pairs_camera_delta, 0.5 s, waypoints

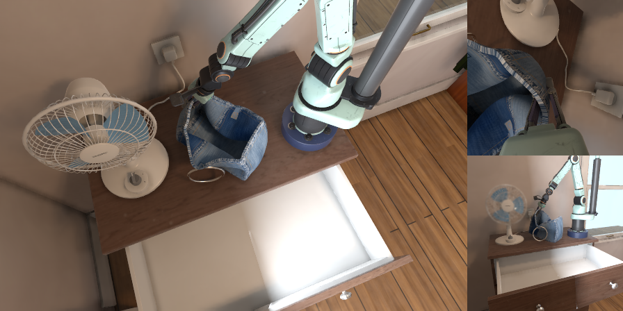R -119 -131 762, -46 25 85, -71 -68 -19, 2. Camera 1775, -6 -40 -92

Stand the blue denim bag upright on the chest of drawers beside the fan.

position x=-24 y=+0 z=+56 rotation rx=-0.1 ry=-0.9 rz=+0.4 grip=-2
